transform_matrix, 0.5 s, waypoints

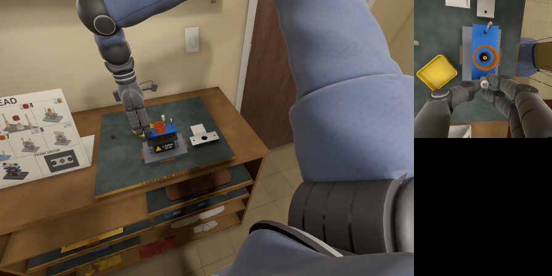R 657 -146 153, -10 -1 -99, -96 28 10, 2, tips 0 -14 177, 15 14 179, -15 8 177. Base. Camera 123 -52 587, 58 -41 -70, -57 -82 0
matrix: -0.272 -0.956 -0.105 0.657 -0.961 0.275 -0.014 -0.146 0.042 0.097 -0.994 0.153; gripper: 0.002; thumb: 0.000 -0.014 0.177; index: 0.015 0.014 0.179; middle: -0.015 0.008 0.177
base: 0.000 0.000 0.000

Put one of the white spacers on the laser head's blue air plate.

matrix: -0.272 -0.957 -0.104 0.657 -0.961 0.275 -0.013 -0.146 0.041 0.096 -0.994 0.160; gripper: 0.008; thumb: 0.000 -0.017 0.177; index: 0.015 0.018 0.179; middle: -0.015 0.011 0.177
